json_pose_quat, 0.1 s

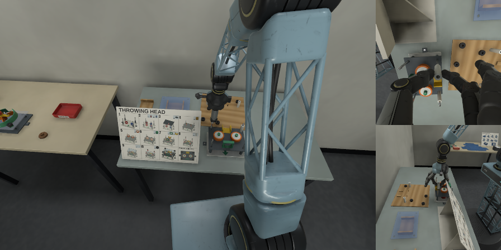R 609 -16 1007, 4 0 -100, 96 -29 4, 12, tips 0 -20 175, 30 94 176, 0 16 178, -30 94 176. Base. Camera 15 194 1713, 61 -8 -79, -12 -99 0
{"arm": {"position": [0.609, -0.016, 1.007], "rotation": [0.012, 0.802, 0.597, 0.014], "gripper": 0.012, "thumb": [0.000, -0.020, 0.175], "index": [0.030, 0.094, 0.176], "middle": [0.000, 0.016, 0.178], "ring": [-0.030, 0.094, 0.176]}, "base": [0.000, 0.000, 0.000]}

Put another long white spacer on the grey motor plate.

{"arm": {"position": [0.610, -0.016, 1.003], "gripper": 0.000, "thumb": [0.000, -0.015, 0.173], "index": [0.030, 0.095, 0.176], "middle": [0.000, 0.006, 0.173]}}
